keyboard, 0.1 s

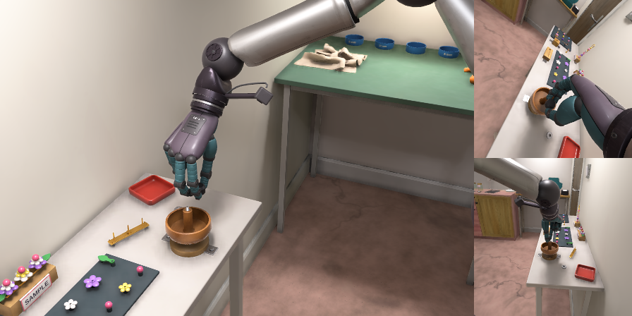R -72 526 781, 0 100 -1, -53 0 -85, 15, tips 15 30 124, 25 60 126, 7 59 125, -10 43 56, -22 42 51. Camera 640, 0 51 86, 100 0 0

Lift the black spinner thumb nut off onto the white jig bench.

> d1 w2 e4 x15
